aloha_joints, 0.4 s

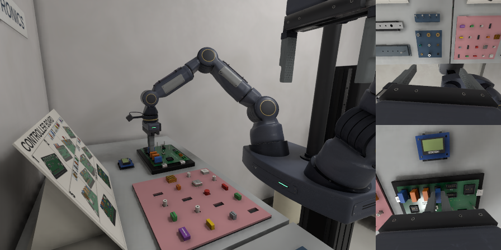R joints 17 41 5 79 -27 58 -4, 539 -343 54, 0 0 -100, 10 -100 0, 12. L joints -11 4 -4 81 -20 98 4, 392 289 358, 0 0 -100, 0 -100 0, 110. Torso joints 530. Base. Camera 686 510 347, -35 -91 -21, -94 35 1
[-0.187, 0.064, -0.070, 1.408, -0.346, 1.704, 0.077, 1.00, 0.289, 0.710, 0.089, 1.384, -0.473, 1.019, -0.076, 0.11, 0.530, 0.000, 0.000, 0.000]

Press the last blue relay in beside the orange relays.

[-0.187, 0.064, -0.070, 1.407, -0.346, 1.704, 0.077, 1.00, 0.288, 0.720, 0.089, 1.385, -0.477, 1.010, -0.078, 0.00, 0.530, 0.000, 0.000, 0.000]
